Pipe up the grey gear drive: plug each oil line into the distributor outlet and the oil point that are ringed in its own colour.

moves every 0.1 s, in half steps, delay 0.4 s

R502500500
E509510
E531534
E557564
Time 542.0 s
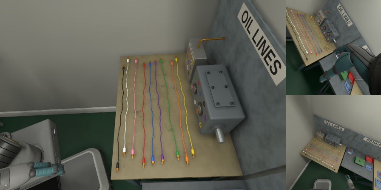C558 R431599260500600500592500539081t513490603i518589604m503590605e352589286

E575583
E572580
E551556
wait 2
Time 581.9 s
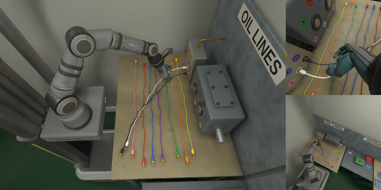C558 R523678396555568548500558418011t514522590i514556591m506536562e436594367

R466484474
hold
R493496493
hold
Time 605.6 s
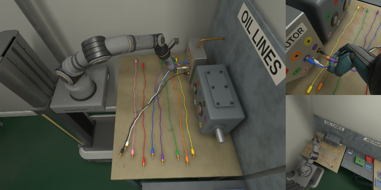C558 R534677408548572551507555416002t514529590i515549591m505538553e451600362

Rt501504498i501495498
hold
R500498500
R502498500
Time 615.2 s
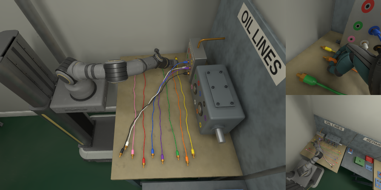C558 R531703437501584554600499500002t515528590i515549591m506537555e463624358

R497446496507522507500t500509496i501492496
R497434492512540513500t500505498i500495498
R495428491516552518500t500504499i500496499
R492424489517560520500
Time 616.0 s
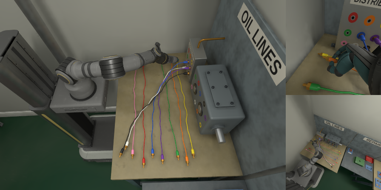C558 R531693436506581559598507480002t515529590i515549592m506538553e460618357

R487426478519562522500
R486428474517562522500t501506498i500494497
R488430469517562522500t501507497i501493496
R489432465517564522500t501505498i501495497
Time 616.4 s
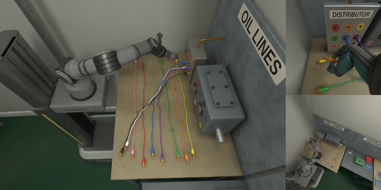C558 R529681434518576562584521450003t514528590i516549592m506538553e457611358

R497440458519564522500t501505497
R502452451519564522500t501507497i501494497e490490499
R517476447517562522500t501506497e504506501
R532500451517562522500t501504498i501496498
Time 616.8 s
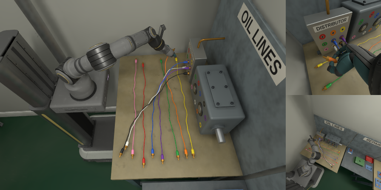C558 R528670430530573561560535428002t514529590i515549592m506538553e453605358

R547520462517562522500
R555528475517560520500
R553530485512546515500t501506498i501494497
R545526492t501507497
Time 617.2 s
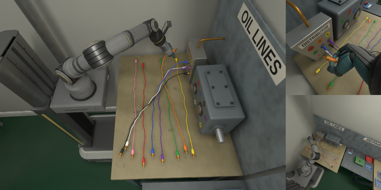C558 R530664422543571555524550417002t515529590i515549591m506538553e452603359

R530518496t501508497i501492496
Rt501506497i501493496
R506502499500502500500t501504499i501496498
Rt501504498
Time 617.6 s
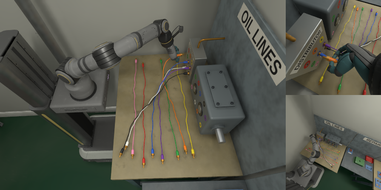C558 R537667419550572548498557418002t515529590i516549592m506538553e457608363

hold
hold
R512498496501500496500
R522498497501500492500
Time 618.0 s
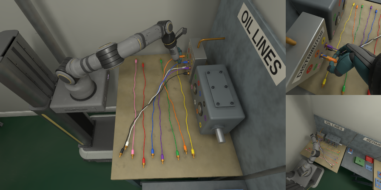C558 R540669418551572547495557418002t515529590i516549591m506538553e459611365

R528498496
R526500499
R520500499
R516498500
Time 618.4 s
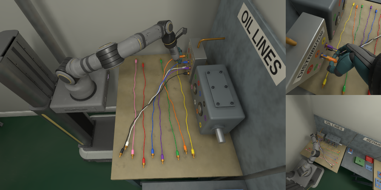C558 R541669418552572547495557418002t515529590i516549592m506538553e459611365

R512498498
R512498498
Rt501505498i501495497
Rt501506498i500494497
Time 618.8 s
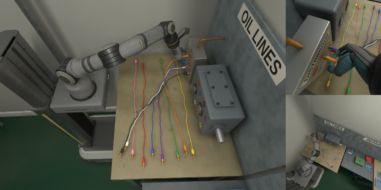C558 R545669418554570547497557418002t515529590i516549592m506538553e460612367

Rt502507498i501493497
Rt502508497i501492496
Rt503509496i502491495
Rt503510496i502490495
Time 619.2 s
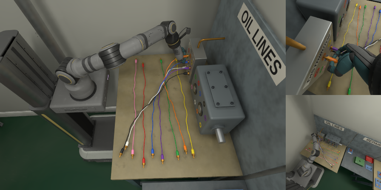C558 R546669418554570547497557418002t514529589i516550591m506538553e461613368

hold
R508500499
R510500499
hold
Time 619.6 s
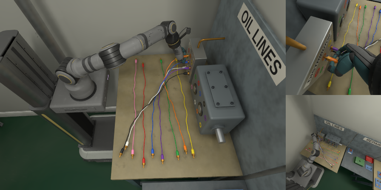C558 R546669418554570547497557418002t514529589i516549591m506538553e461613368

R510498499
hold
hold
hold
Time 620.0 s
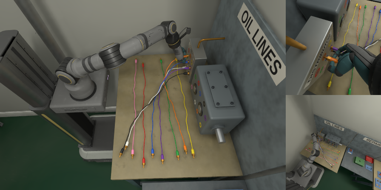C558 R546669418554570547497557418001t514530590i516550591m506538553e461613368

R498500498
R486500498
R477500497
R473500497
